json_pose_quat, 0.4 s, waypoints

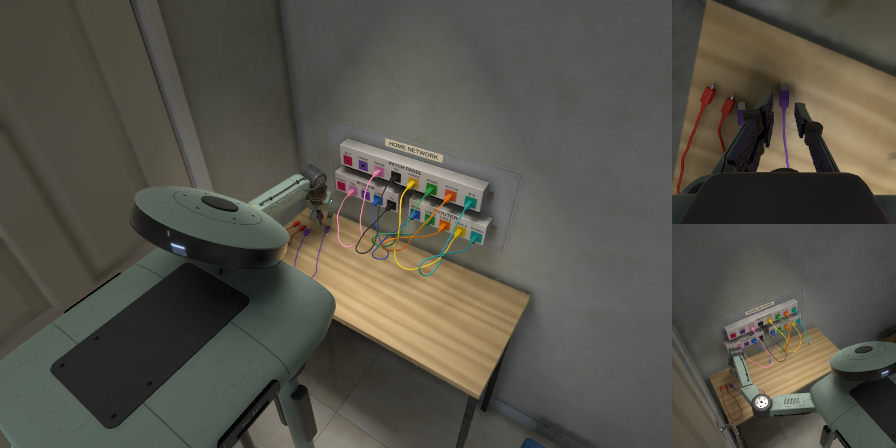R 795 333 70, 27 10 -96, 34 -94 0, 27. Base. Camera -167 -499 1123, 59 48 -65, 59 -81 -6
{"arm": {"position": [0.795, 0.333, 0.070], "rotation": [0.026, -0.975, -0.170, -0.143], "gripper": 0.027}, "base": [0.000, 0.000, 0.000]}

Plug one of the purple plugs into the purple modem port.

{"arm": {"position": [0.794, 0.333, 0.025], "rotation": [0.024, -0.975, -0.166, -0.147]}}
